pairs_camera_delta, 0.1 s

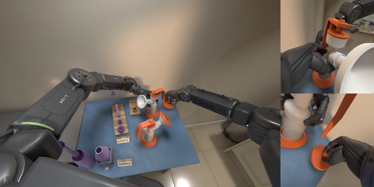R 191 55 744, 3 65 76, -47 -66 58, 9, tips 13 28 104, 20 50 105, 5 49 105, -8 35 47, -18 35 43. L 75 65 683, 39 92 2, -87 37 -33, 37, tips 15 -17 104, 21 -66 105, 6 -65 105, -8 -36 47, -18 -35 43. Base. Camera 658, 0 -65 -76

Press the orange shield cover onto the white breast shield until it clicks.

R: position x=+21 y=-37 z=-41 rotation rx=-0.1 ry=-2.6 rz=-8.3 grip=-9 thumb thumb_x=+2 thumb_y=+19 thumb_z=-7 index index_x=-2 index_y=-10 index_z=-4 middle middle_x=+0 middle_y=-9 middle_z=-4 ring ring_x=-1 ring_y=+1 ring_z=-1 little little_x=+0 little_y=+0 little_z=+0 | L: position x=+0 y=+5 z=+5 rotation rx=-0.1 ry=-0.5 rz=+0.5 grip=-15 thumb thumb_x=+0 thumb_y=-41 thumb_z=-19 index index_x=-3 index_y=+23 index_z=-6 middle middle_x=-1 middle_y=+20 middle_z=-7 ring ring_x=+0 ring_y=+0 ring_z=+0 little little_x=+0 little_y=+0 little_z=+0 | base forward=+0 left=+0 turn_left=+0.0
